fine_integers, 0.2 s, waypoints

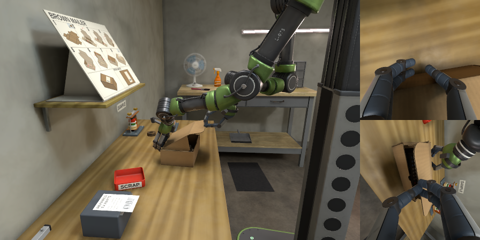R 409 2 176, 73 -1 -68, 68 -1 73, 0, tips 0 -4 144, 12 4 146, -12 5 146. L 633 36 61, 34 -8 -94, -21 -98 0, 20, tips 0 19 146, 12 -18 147, -12 -18 146. Base. Camera 287 1017 498, 23 -93 -28, -97 -24 -1
40905,230,17618,17501,17177,7529,0,0,-388,14396,1152,416,14603,-1151,468,14563,63276,3572,6087,30365,-3174,5411,1998,0,1925,14585,1151,-1774,14696,-1152,-1793,14621,0,0,0

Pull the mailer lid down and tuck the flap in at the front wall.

41468,292,16931,16811,16525,8229,0,0,-396,14394,1151,427,14608,-1151,439,14600,63279,3570,6083,30364,-3172,5403,2013,0,1945,14507,1152,-1803,14623,-1151,-1805,14616,-10,19,3
